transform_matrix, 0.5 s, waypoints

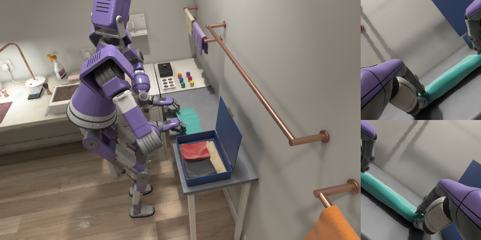R 345 -70 750, 56 9 -82, 81 12 57, 0, tips 15 38 124, 21 53 126, 4 53 126, -12 55 121. L 345 101 750, 56 -9 -82, -81 13 -57, 0, tips 15 -40 124, 21 -54 125, 4 -51 125, -13 -47 122. Base. Camera 217 -1143 1757, 9 75 -65, 98 -17 -6
right matrix: -0.155 0.811 0.565 0.345 0.988 0.124 0.093 -0.070 0.006 0.572 -0.820 0.750; gripper: 0.000; thumb: 0.015 0.038 0.124; index: 0.021 0.053 0.126; middle: 0.004 0.053 0.126; ring: -0.012 0.055 0.121
left matrix: -0.160 -0.810 0.564 0.345 -0.987 0.132 -0.091 0.101 0.000 -0.571 -0.821 0.750; gripper: 0.000; thumb: 0.015 -0.040 0.124; index: 0.021 -0.054 0.125; middle: 0.004 -0.051 0.125; ring: -0.013 -0.047 0.122
base: 0.000 0.000 0.000

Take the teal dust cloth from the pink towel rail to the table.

right matrix: -0.155 0.811 0.565 0.345 0.988 0.123 0.093 -0.070 0.006 0.572 -0.820 0.750; gripper: 0.035; thumb: 0.015 0.022 0.125; index: 0.021 0.072 0.126; middle: 0.004 0.073 0.125; ring: -0.012 0.073 0.122
left matrix: -0.161 -0.810 0.564 0.345 -0.987 0.132 -0.091 0.101 0.000 -0.571 -0.821 0.750; gripper: 0.036; thumb: 0.015 -0.021 0.125; index: 0.021 -0.073 0.125; middle: 0.004 -0.072 0.125; ring: -0.012 -0.071 0.121
